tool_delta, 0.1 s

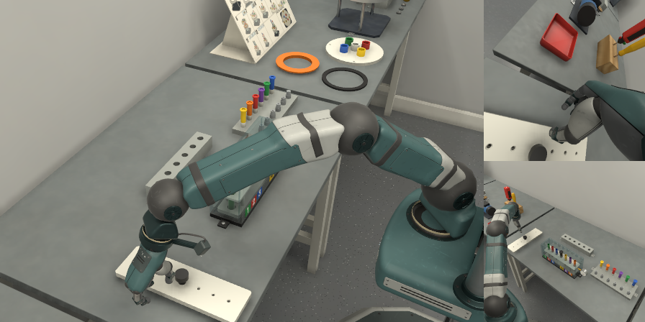R -155 874 693, 17 93 33, -72 34 -60, 26, tips 15 18 124, 16 76 125, 6 43 74. Base. Camera 938, 1 62 79, 100 -2 0

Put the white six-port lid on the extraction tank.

R500496501500500500499t500500500i500500500m500500500 B500500500
